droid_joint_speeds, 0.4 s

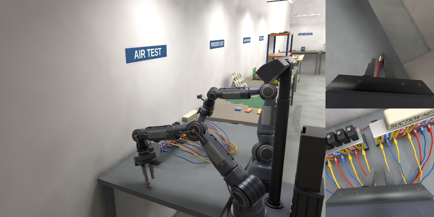R joints -23 3 -19 94 -29 63 24, 477 -301 198, 41 -11 -91, -26 -97 0, 24. L joints -27 59 -50 52 6 99 140, 546 230 52, -36 23 -90, 53 85 0, 24. Torso joints 433. Base. Camera -114 1181 746, 49 -83 -27, -86 -50 -4

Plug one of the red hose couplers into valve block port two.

[0.00, 0.00, 0.00, 0.00, 0.00, 0.00, 0.00, 0.78, -0.02, 0.00, 0.01, 0.06, -0.04, -0.07, -0.09, 0.78, 0.000, 0.000, 0.000, 0.000]
